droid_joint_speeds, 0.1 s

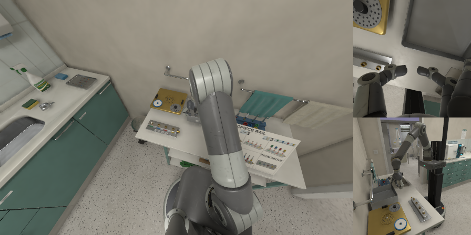R joints -43 42 -22 101 10 48 70, 564 239 150, 0 0 -100, 27 -96 0, 21, tips 0 -24 158, 30 124 157, 0 21 160, -30 124 157. Torso joints 846. Base. Camera 7 180 904, 54 19 -82, 33 -95 0

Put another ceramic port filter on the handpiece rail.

[0.36, -0.01, -0.14, 0.08, 0.19, -0.01, -0.29, 0.86, 0.000, 0.000, 0.000, 0.000, 0.000, 0.000, 0.000, 0.000, 0.000, 0.000, 0.000, 0.000, -0.003, 0.000, 0.000, 0.00]
